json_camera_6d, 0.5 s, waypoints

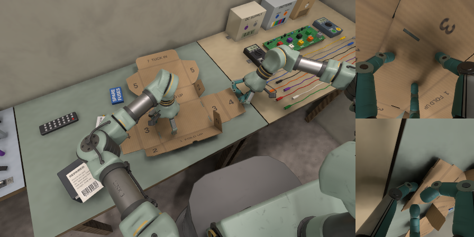R 268 -84 932, -44 60 67, -82 2 -57, 10, tips 0 0 146, 17 10 109, -16 10 108. L -40 13 866, 0 52 85, -100 -7 4, 88, tips 0 53 147, 45 -26 146, -45 -26 147. Base. Camera 763, 1 -52 -85
{"right": {"position": [0.268, -0.084, 0.932], "rotation": [0.353, 0.800, -0.486, -0.824, 0.019, -0.567], "gripper": 0.010, "thumb": [0.000, 0.000, 0.146], "index": [0.017, 0.010, 0.109], "middle": [-0.016, 0.010, 0.108]}, "left": {"position": [-0.040, 0.013, 0.866], "rotation": [-0.083, 0.851, -0.518, -0.997, -0.070, 0.044], "gripper": 0.088, "thumb": [0.000, 0.053, 0.147], "index": [0.045, -0.026, 0.146], "middle": [-0.045, -0.026, 0.147]}, "base": [0.000, 0.000, 0.000]}

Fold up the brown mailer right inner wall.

{"right": {"position": [0.228, -0.075, 0.917], "rotation": [0.352, 0.799, -0.487, -0.823, 0.017, -0.567], "gripper": 0.010, "thumb": [0.000, 0.000, 0.146], "index": [0.017, 0.010, 0.109], "middle": [-0.016, 0.010, 0.108]}, "left": {"position": [-0.040, 0.019, 0.875], "rotation": [-0.082, 0.851, -0.519, -0.997, -0.073, 0.037], "gripper": 0.090, "thumb": [0.000, 0.053, 0.147], "index": [0.040, -0.029, 0.147], "middle": [-0.049, -0.030, 0.148]}, "base": [0.000, 0.000, 0.000]}
